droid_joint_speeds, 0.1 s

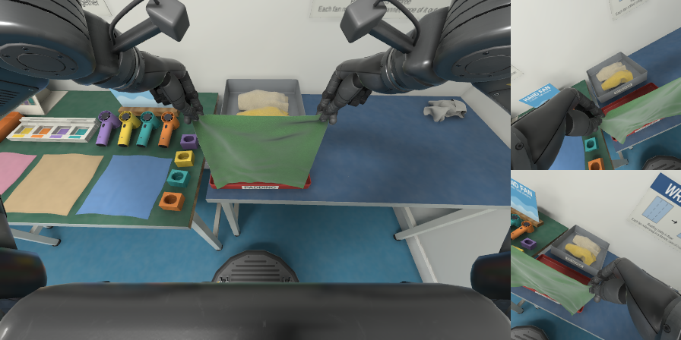R joints 91 51 -54 135 -101 100 -97, 364 -140 1131, 0 21 -98, 100 0 0, 0, tips 18 50 124, 24 56 127, 5 35 117, -10 42 56, -22 42 51. L joints 93 47 -56 134 78 -101 85, 365 123 1131, 0 -21 -98, -100 1 0, 0, tips 17 -49 122, 26 -53 126, 5 -36 118, -10 -43 56, -22 -42 51. Torso joints 296. Base. Head 0 55. Camera 82 0 1373, 54 0 -84, 0 -100 0

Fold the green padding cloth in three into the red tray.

[0.00, 0.00, 0.00, 0.00, 0.00, 0.00, 0.00, 1.00, 0.000, 0.000, 0.000, 0.000, 0.000, 0.000, 0.000, 0.000, 0.000, 0.000, 0.000, 0.000, 0.000, 0.000, 0.000, 0.00, 0.00, 0.00, 0.00, 0.00, 0.00, 0.00, 1.00, 0.000, 0.000, 0.000, 0.000, 0.000, 0.000, 0.000, 0.000, 0.000, 0.000, 0.000, 0.000, 0.000, 0.000, 0.000, 0.000, 0.000, 0.000, 0.00, 0.00, 0.00]
